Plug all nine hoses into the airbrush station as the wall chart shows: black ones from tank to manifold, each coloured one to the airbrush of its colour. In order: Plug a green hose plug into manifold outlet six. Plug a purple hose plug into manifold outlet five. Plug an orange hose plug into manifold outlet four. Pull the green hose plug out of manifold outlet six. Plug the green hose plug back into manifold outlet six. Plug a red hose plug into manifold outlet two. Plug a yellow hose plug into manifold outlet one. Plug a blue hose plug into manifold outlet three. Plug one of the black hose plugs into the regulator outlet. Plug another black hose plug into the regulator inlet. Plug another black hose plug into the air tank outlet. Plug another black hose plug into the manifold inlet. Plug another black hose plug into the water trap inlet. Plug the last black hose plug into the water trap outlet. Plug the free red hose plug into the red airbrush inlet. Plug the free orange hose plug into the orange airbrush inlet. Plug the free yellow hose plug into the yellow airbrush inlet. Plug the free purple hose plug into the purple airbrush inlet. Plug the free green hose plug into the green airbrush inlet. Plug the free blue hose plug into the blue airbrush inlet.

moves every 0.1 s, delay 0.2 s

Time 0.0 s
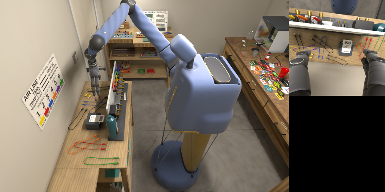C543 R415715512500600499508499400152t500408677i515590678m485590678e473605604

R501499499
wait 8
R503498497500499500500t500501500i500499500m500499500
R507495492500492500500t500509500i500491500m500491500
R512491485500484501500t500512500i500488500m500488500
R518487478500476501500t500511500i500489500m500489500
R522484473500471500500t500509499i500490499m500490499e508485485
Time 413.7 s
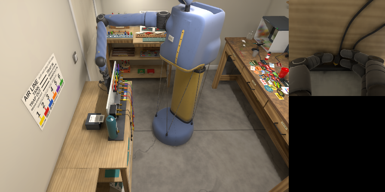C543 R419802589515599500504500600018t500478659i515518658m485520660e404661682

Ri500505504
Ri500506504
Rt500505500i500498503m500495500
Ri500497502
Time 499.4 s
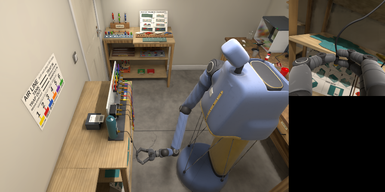C543 R484883462401507486484470594004t500485658i515509660m485513660e604836568

R515466507509474507500e470460578
R514463507510473507500e465452576
R512460507512471507500e461443574
R510459508513471506500e459435570
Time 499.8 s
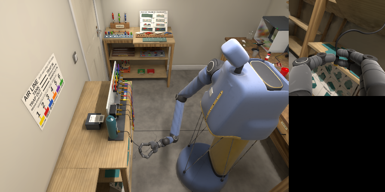C543 R491871464409502458461459582003t500485658i515509660m485513660e595825599

R509460508513472505500
R508460507514473505500
R506461507514475505500
R504461506514477505500e466435534
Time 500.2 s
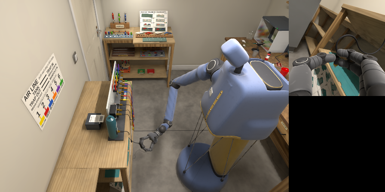C543 R497853467434506425437441550003t500485658i515509660m485513660e579801626

R504462505514478504500e467436528
R503462505515479504500e469438522
R502461505515480505500e470439517
R502461505516480505500
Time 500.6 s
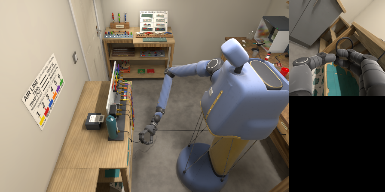C543 R500837469459518411432429517003t500485658i515508660m485513660e565776640

R501461504517481505500
R500462504517483506500
R499462503517483506500e470444497
R498461503518483507500e468441492
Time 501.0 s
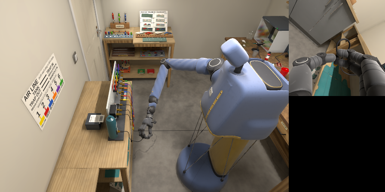C543 R502822471481536409438423483003t500485658i515508660m485513660e554752645

R497461503519484507500e468440488
R498460502519485507500e469440484
R497460502520485508500
R495459502521485509500
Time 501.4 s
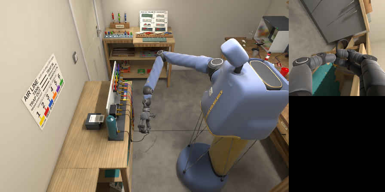C543 R502808473495555417454425453002t500485658i515508660m485513660e542730643

R495459502521485508500
R495458501522486508500e470431461
R495457501523486508500
R494454501525487508500
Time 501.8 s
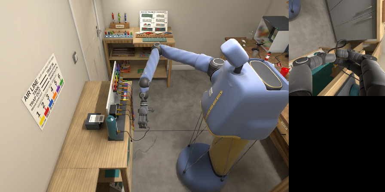C543 R501792475502575434475436427002t500485658i515508660m485512660e531706633

R492453502526488507500
R488451501527490506500e482420432
R483450501528493505500e487421425
R476453501528497505500e493424419
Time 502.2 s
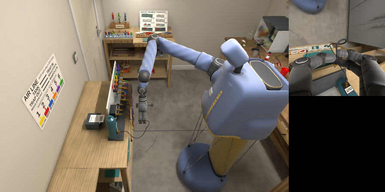C543 R498775477501592461497461408002t500485658i515508660m485512660e521676613

R465469499525500504500e496440420
R457486498520502503500e496460425
R455497498513503502500t500518489m500485492e498472441
R459500499507502502500e500482461
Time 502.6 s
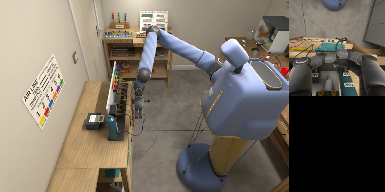C543 R488759478495600495505496400002t500485658i515508660m485512660e519647583

R469500500e499494479
R479499499
R490498499500500501500t500516490i500486492m500486493
Rt500513493i500488494m500489495
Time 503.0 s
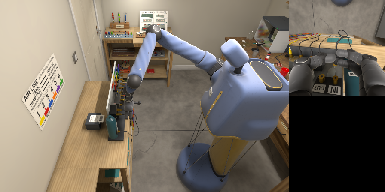C543 R471759478494600507502507400002t500486658i515508660m485512660e519639566

hold
R501498498500500501500m500489494
Rt500513492m500489494
Rt500514491i500488493m500488493
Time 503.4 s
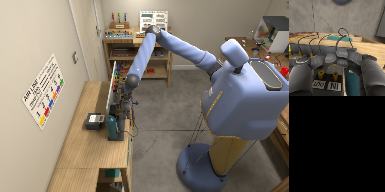C543 R469759478493600507502507400001t500486659i515507660m485512660e519639565

Rt500513492m500488494
hold
Rt500514491
Rm500488493
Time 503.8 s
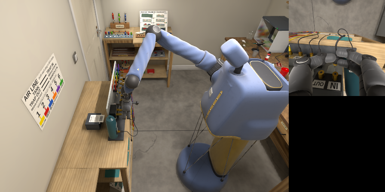C543 R469759477493599507502507400001t500486659i515507661m485512660e519639565

hold
hold
R497497500500491499500
R492495501499484499500t500515491i500487492m500487493
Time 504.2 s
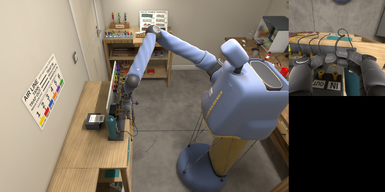C543 R469759477493599507502507400001t500486659i515507661m485512660e519639565

R490495501499488499500t500516490i500486492m500486493
R490497500500495500500t500518488i500485490m500485491
R491499498i500484490m500484491
R493499498499500501500
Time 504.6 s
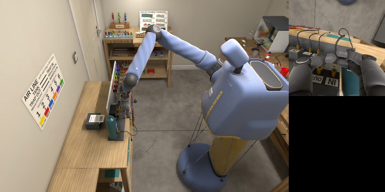C543 R466758478493600505517506402001t500486659i515507661m485512660e519639566

R496499499496500501500
R498498500493500500500
R498499501491500500500e501510527
R499499500491500500500
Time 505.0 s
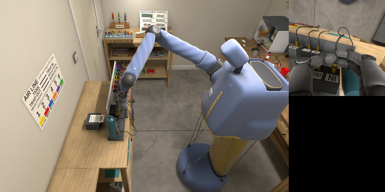C543 R462758477493600503518504402001t500486659i515507661m485512660e519640566

R499499500494500500500
R500499499497500500500
hold
hold
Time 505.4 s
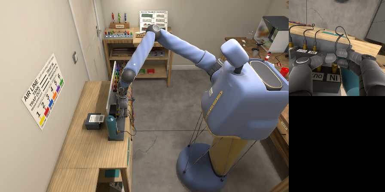C543 R462758478493599492519493402001t500486659i515507661m485512660e519643576

R500498499
hold
R498498499
R496498499
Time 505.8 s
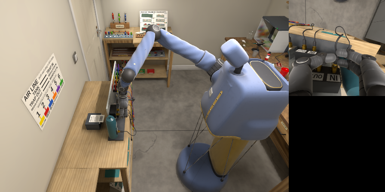C543 R462758478493599491519493402001t500486659i515507661m485512660e519643577

R495498499
R494498499
R494498500504499500500
R495498500508497499500
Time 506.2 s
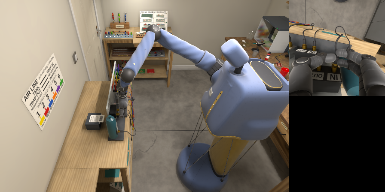C543 R462758478493599491519493402001t500486659i515507661m485512660e519643577

R496498498510499499500
R497498497509503500500
R498498498502505502500
R499499499496504503500
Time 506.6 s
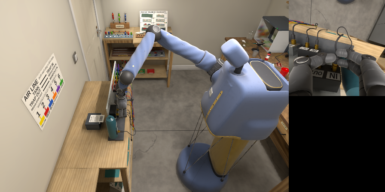C543 R460758478494600498521499402001t500486659i515507661m485512660e519641568

R498499501493501502500
R498499501494498500500
R500498500497498499500
R501499499e500500501
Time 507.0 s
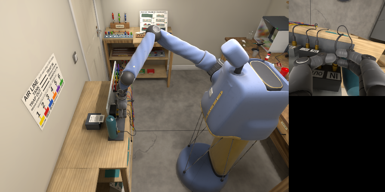C543 R460758477492600497517499401001t500486659i515507661m485512660e519642571

hold
hold
hold
hold
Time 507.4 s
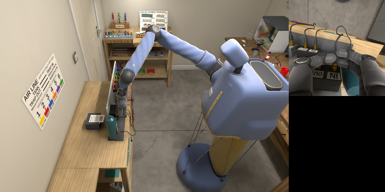C543 R460758477493600495518496402001t500486659i515507661m485512660e519642573

R501498499t500517489i500487491m500486492
Rt500507494i500497495m500495495
R501498498500500501500t500496500i500509499m500505499
Rt500492501i500513499m500508500
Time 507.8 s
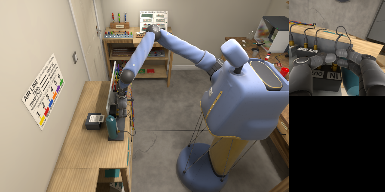C543 R460758478493600495518496402001t500486659i515507661m485512661e519642573

Rt500491501i500512499m500509500
Rt500493500m500506501
Rt500498499i500503500m500502500
R502498500
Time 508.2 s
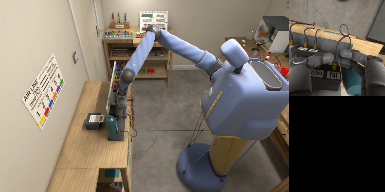C543 R460757477492600494518496402016t500480659i515518660m485519660e519642573

R508490500t500501500
R517482499
R534480498
R549486498e510489515
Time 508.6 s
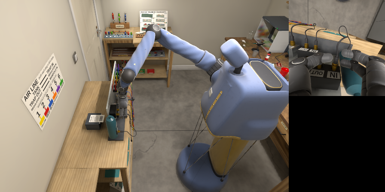C543 R462755478492600494518496402021t500478658i515521660m485521660e520641574

R558496500498500499500e509496524
R560508501494501497500e506510537
R554526505487503495500e503534557
R543541508482505493500e501557569
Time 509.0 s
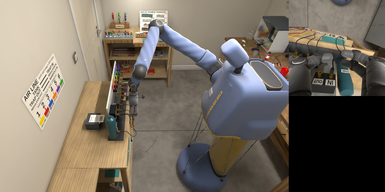C543 R479751478491599494518495402021t500478659i515521660m485521660e524636582

R531551511478510491500e505572576
R523556511476514490500e511581577
R515554511477517490500e518579572
R511552510478519489500e523573563
